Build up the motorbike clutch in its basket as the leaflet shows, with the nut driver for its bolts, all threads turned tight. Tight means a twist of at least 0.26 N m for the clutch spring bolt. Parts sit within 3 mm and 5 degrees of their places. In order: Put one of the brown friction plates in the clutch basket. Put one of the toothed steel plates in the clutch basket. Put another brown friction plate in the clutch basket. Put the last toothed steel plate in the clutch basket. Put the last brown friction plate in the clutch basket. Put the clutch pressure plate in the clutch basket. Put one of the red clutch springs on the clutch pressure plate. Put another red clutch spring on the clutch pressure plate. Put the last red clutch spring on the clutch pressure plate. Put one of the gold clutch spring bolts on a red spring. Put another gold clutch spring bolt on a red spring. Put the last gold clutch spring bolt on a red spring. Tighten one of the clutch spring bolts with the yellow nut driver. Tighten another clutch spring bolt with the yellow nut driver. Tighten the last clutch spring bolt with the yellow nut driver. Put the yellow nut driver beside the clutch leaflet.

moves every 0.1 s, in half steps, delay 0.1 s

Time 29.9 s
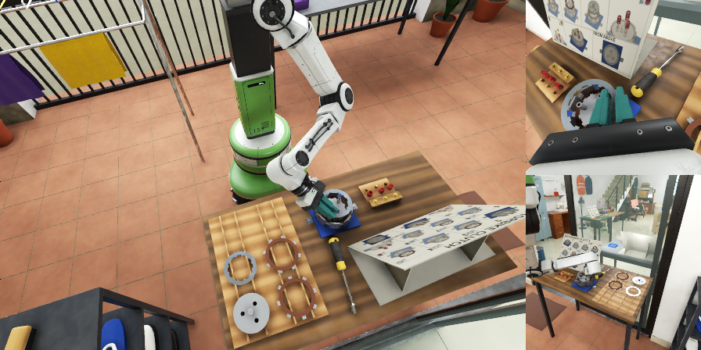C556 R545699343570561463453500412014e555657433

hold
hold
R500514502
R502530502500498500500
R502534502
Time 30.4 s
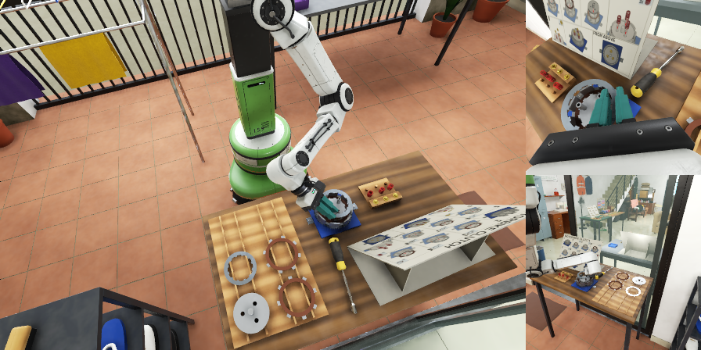C556 R546701343570561463454500411014e554658433

R500530500
R500522500
R500516500
R498508500
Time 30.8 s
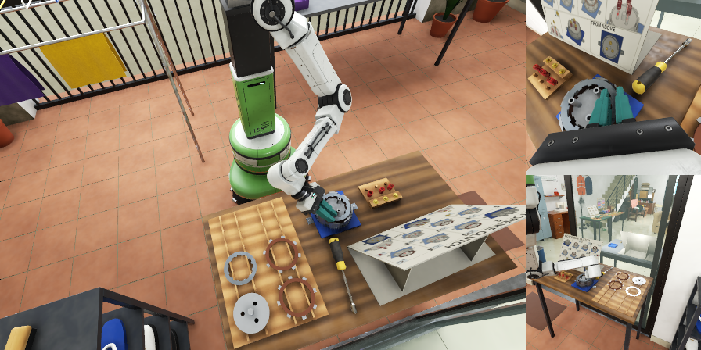C556 R546707343570561464454500411014e553658433

hold
hold
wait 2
R500500500500498500510
R500500500500498500506
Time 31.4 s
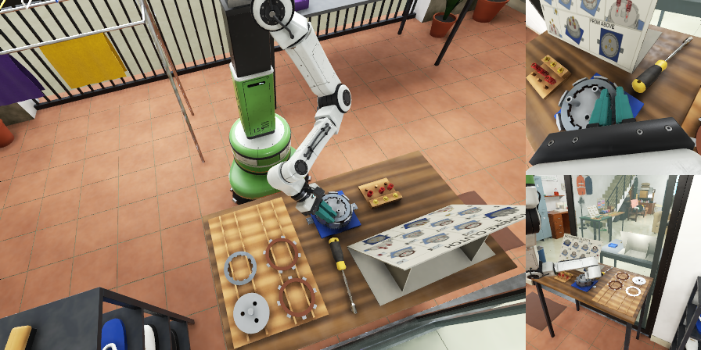C556 R546708343570561464455500411014e553659433

hold
hold
R500492502
R500478500e502498504
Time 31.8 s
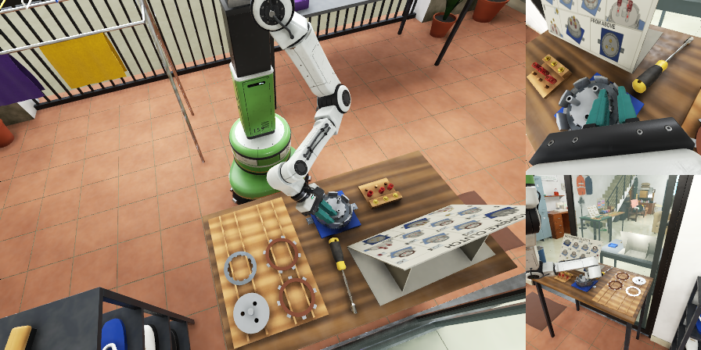C556 R545707343571561464455500411020e553659433

R494460496500506500500e506496500
R480446489500512500500
R465452480500522500500
R445478472500532500500
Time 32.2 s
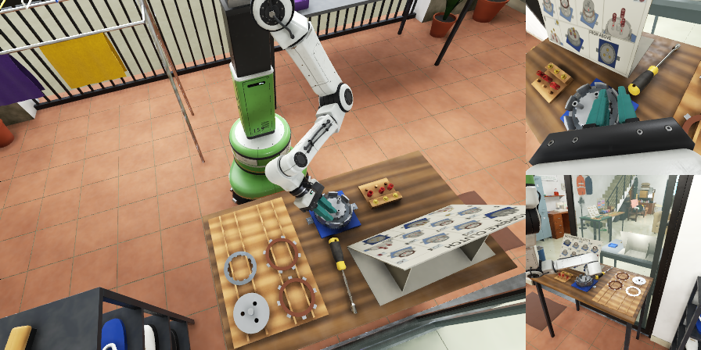C556 R543699342568561460449500414020e554658433

R435498467500538500500
R433508467500538500500e505492482
R433508467498538500500e505492484
R431508467498540500500e507490480
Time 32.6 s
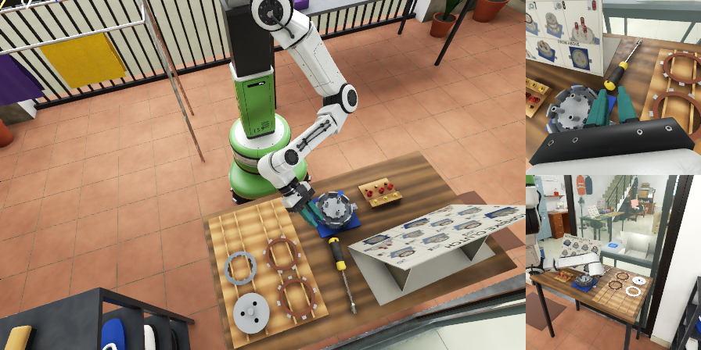C556 R528699334553561441426500433020e557655428

R433508467500540500500e509488476
R433508469500540500500e507488474
R431508469500540500500e507486472
R429508471498540500500
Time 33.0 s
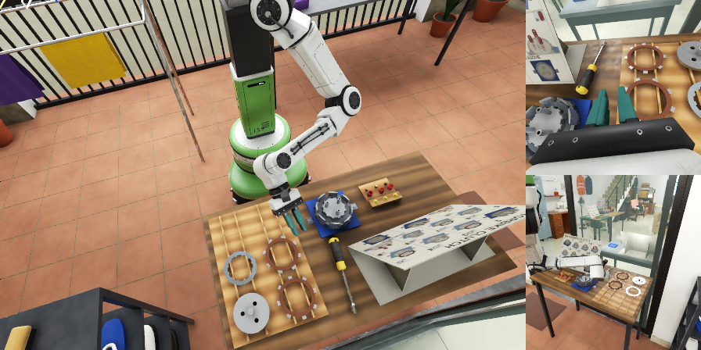C556 R513700327534561428410500457020e558652422

R431510471498540500500
R433512471500540500500
R435518473500540502500
R439524475500538502500e503484468
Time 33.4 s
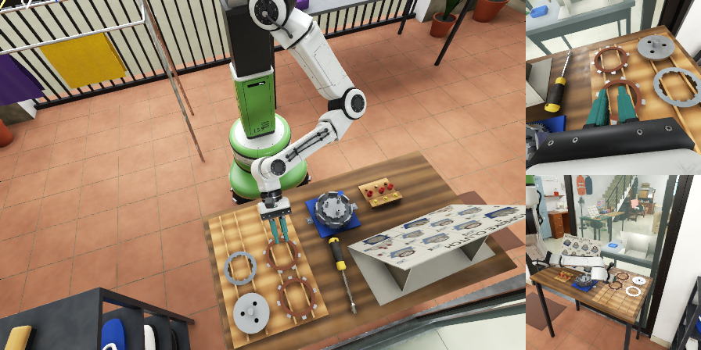C556 R499703321512560421401500484020e559648414

R447528480500536500500e499486470
R459528484500530500500
R470524489500524500500
R480518493500516500500
